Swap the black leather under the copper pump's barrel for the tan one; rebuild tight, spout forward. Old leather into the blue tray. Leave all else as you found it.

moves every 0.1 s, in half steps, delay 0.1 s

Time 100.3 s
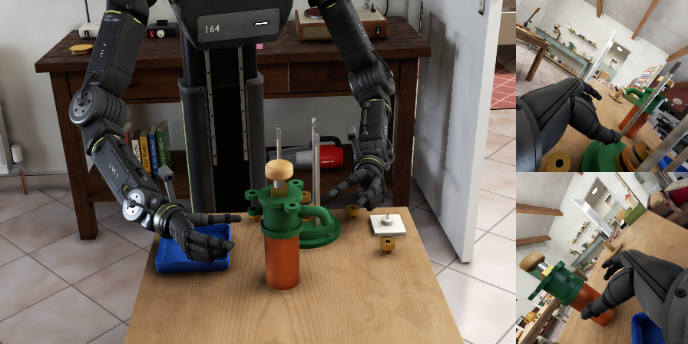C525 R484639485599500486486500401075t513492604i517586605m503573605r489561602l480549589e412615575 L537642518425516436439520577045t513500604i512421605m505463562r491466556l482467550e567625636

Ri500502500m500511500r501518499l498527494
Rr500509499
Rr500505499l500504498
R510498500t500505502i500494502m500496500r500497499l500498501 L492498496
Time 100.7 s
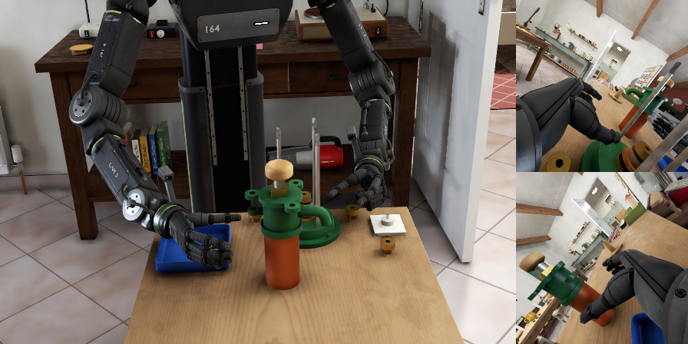C525 R484639485599500486486500401080t513489603i518590604m503589606r489589603l476587586e412615575 L537642518425516436439520577045t513500604i512421605m505463562r491466556l482467550e567625636

R526500498t500512503i500491503m500496500 L476496486
R546500495t500501501i500499501m500499500r500499500l500499500 L463496485
R558498493t500503500i500498500m500496500r500497500l500499501 L457496500499500498500
R564498494t500514502i500494501m500495500l500498501 L451498502
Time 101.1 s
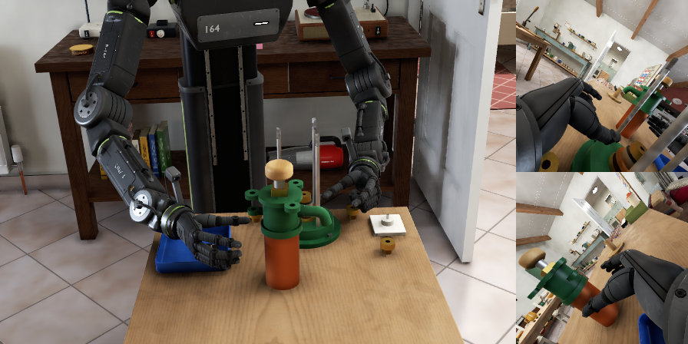C525 R490639483599500486486500401078t513494605i518584606m503586606r489586602l476585587e417615574 L532642516425516436439520577045t513500604i512421605m505463562r491466556l482467550e563626634

R566498494t499500500i500502500m500499500r500498500l500501500 L445502484
R566498494t500503501i500502500m500498500r500499500l500498501 L441506460
R565498493t501519500i500494501m500493500 L438512442
R551498494t500498499i500502499m500496500r500495500 L457510447t501507500
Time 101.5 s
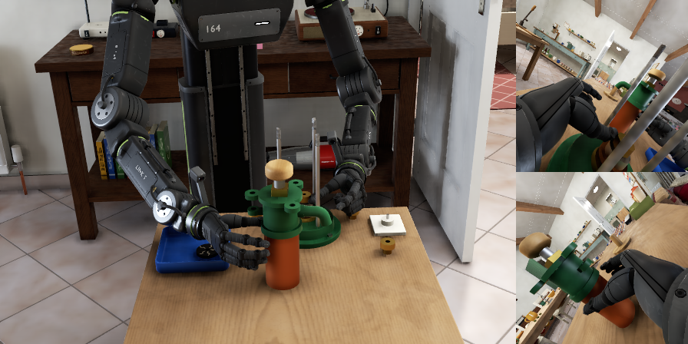C525 R500639483599500486486500401070t512500606i518581607m503583606r490584602l476584588e424615572 L526643513425516436439520577039t511494605i512421605m505463562r491466556l482467550e558628632

R530498497t500495498m500496500r500495500 L493504468t502508499
Rt500487498i500506498m500495500r500495500 L538494503t501508499
Ri500505498r500495500 L574488544t500503499
Ri500504498m500495499r500495500 L567488567t500499500
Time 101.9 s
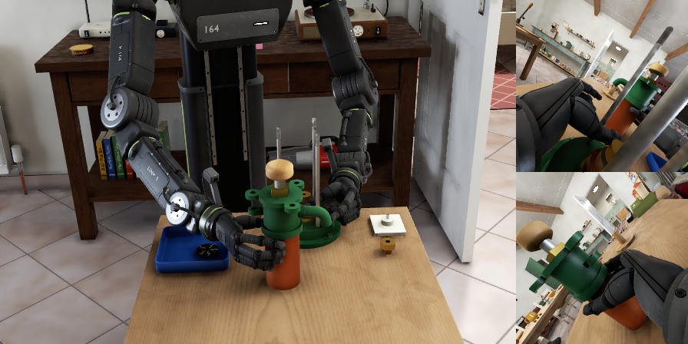C525 R505639481599500486486500401069t513495605i517579607m503575606r490577602l476583588e430615571 L527643510425516436439521577048t513502604i512421605m505463562r491466556l482467550e558626627

Rm500495500r500495500 L526490563
Ri500508498m500495500r500495500 L482496532
Rt500501500m500499500r500499500l500503499 L451500489
Rt500518502i500498500m500496499r500501500l500502499 L441506460
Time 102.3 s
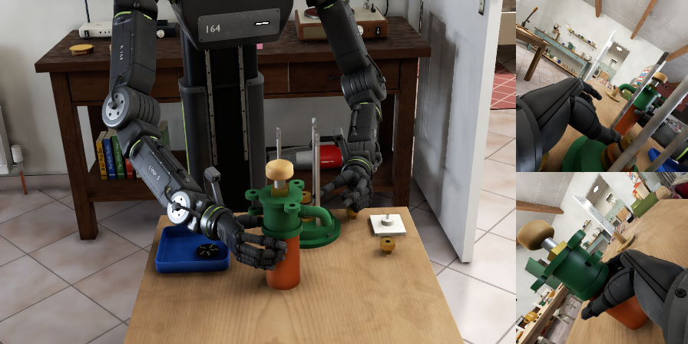C525 R505639482599500486486500401071t513493604i517582606m503572606r490573602l476583588e430615571 L530642517425516436439520576045t513500604i512421605m505463562r491466556l482467550e561627634

Rt501537500i500484502m500491498r500502500l501500500 L438510442
Rt503552492i500474502m500487497r500501500l501497501 L457510447t501507500
Ri500479501m500487498r500497500l500497501 L493502468t501508499
Rt503541488i500483499m501482496r500493500l500497501 L537494502t501508499
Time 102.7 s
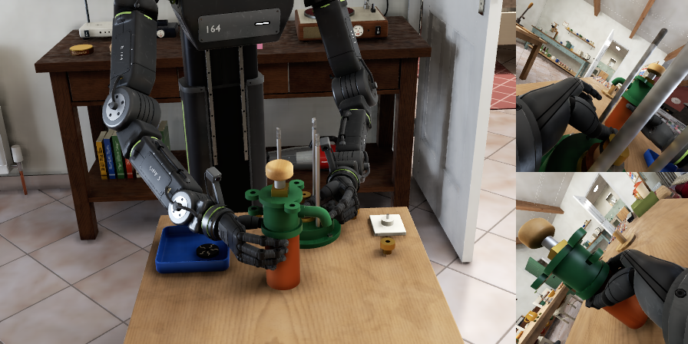C525 R506639482599500486486500401050t513510607i517572608m503572605r490574602l477580590e430615571 L522644508425516436439521577044t513499605i512421605m505463562r491466556l482467550e554627625

Rl500496502 L573488542t500503499
Rl500496501 L564488564t500499500
Rm500482496r500494500 L525490562
Rl500496501 L479496531
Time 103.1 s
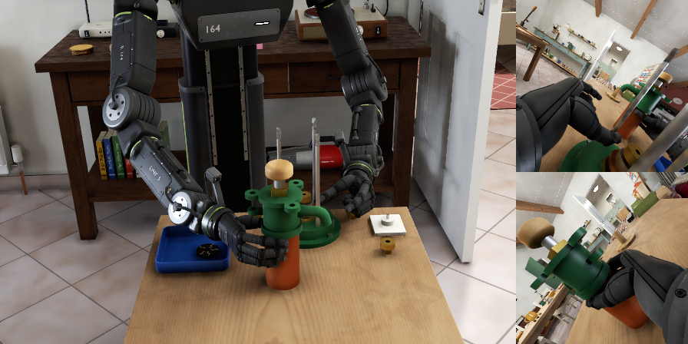C525 R506639482599500486486500401049t513509606i517571608m504571605r490572602l477575591e430615571 L532642514425516436439520576047t513502604i512421605m505463562r491466556l482467550e561626630

L451500492
L441506460
L438512442
L457510447t502506500
